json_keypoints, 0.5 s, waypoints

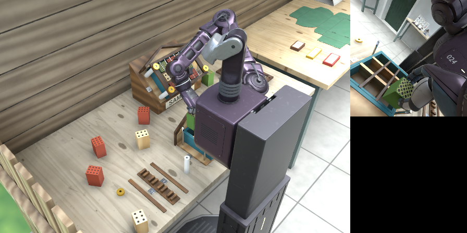R 266 -103 160, 0 0 -100, -100 0 0, 34, tips 12 14 104, 20 60 105, 5 60 105, -8 35 47, -18 35 43. Base. Camera -395 676 1076, 52 -52 -67, -71 -70 0
{"arm": {"points": [265.7, -103.2, 279.8, 292.7, -102.9, 159.8, 238.8, -103.1, 159.8], "thumb": [12.3, 13.8, 104.4], "index": [19.8, 60.4, 105.1], "middle": [5.0, 60.2, 105.1], "ring": [-8.1, 35.4, 47.4], "little": [-18.2, 34.7, 43.0]}, "base": [0.0, 0.0, 0.000]}

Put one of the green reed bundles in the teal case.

{"arm": {"points": [262.6, -106.1, 247.7, 284.4, -103.5, 128.1, 245.1, -103.6, 127.4], "thumb": [13.0, 32.8, 100.5], "index": [19.0, 51.3, 103.1], "middle": [4.5, 51.0, 102.0], "ring": [-8.1, 35.5, 47.2], "little": [-17.8, 34.0, 43.7]}, "base": [0.1, 0.0, 0.000]}
